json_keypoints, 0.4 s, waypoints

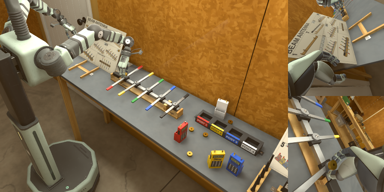R 497 -238 91, 0 1 -100, -94 -35 -1, 31, tips 12 16 105, 20 60 105, 4 59 105, -8 35 48. L 520 363 130, 0 0 -100, -50 86 0, 35, tips 13 -16 104, 20 -63 105, 6 -64 106, -8 -34 56. Base. Camera -375 -1242 1031, 55 53 -65, 68 -73 -2
{"right": {"points": [496.8, -239.9, 210.5, 521.1, -229.6, 90.7, 473.2, -247.3, 90.4], "thumb": [12.1, 16.0, 104.6], "index": [19.9, 60.3, 105.1], "middle": [4.5, 59.1, 104.5], "ring": [-8.2, 35.5, 47.9]}, "left": {"points": [519.9, 362.4, 250.0, 505.8, 386.5, 130.1, 533.6, 338.8, 129.9], "thumb": [12.6, -15.6, 104.3], "index": [19.6, -63.2, 105.1], "middle": [5.6, -63.6, 105.5], "ring": [-8.4, -34.1, 55.7]}, "base": [0.0, 0.0, 0.000]}

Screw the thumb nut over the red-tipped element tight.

{"right": {"points": [495.7, -240.6, 212.3, 515.1, -218.9, 92.6, 478.0, -260.2, 92.0], "thumb": [13.0, 15.2, 104.6], "index": [19.9, 62.6, 105.1], "middle": [5.5, 63.4, 105.2], "ring": [-8.2, 34.1, 53.9]}, "left": {"points": [519.9, 362.6, 249.9, 505.9, 386.4, 130.0, 533.4, 339.4, 129.9], "thumb": [12.8, -16.2, 104.4], "index": [19.6, -62.9, 105.5], "ring": [-8.3, -34.1, 55.3]}, "base": [0.0, 0.5, 0.000]}
